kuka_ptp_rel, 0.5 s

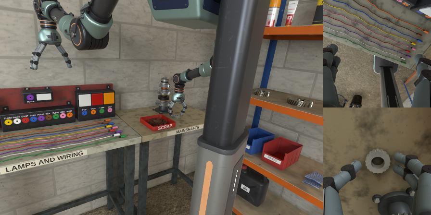R joints -4 29 69 32 -67 -67, 356 -464 26, 0 0 -100, 57 82 0, 55, tips 0 -36 145, 12 36 146, -12 36 147. L joints 42 -7 73 -5 -115 92, 607 186 340, 0 0 -100, 0 -100 0, 126, tips 0 75 145, 12 -74 147, -12 -74 147. Torso joints 918. Base. Camera -284 598 449, 56 -77 -30, -80 -60 6

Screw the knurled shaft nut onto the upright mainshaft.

R: PTP_REL {A1 0.68, A2 -0.56, A3 -1.80, A4 -0.35, A5 0.98, A6 -0.76}
R: GRIP(21.9)
R: SET_thumb({thumb_x 0.0, thumb_y 22.9, thumb_z -8.2})
R: SET_index({index_x 0.0, index_y -17.4, index_z -4.8})
R: SET_middle({middle_x 0.0, middle_y -17.6, middle_z -4.8})
L: PTP_REL {A1 0.03, A2 0.00, A3 -0.06, A4 0.01, A5 0.03, A6 0.01}
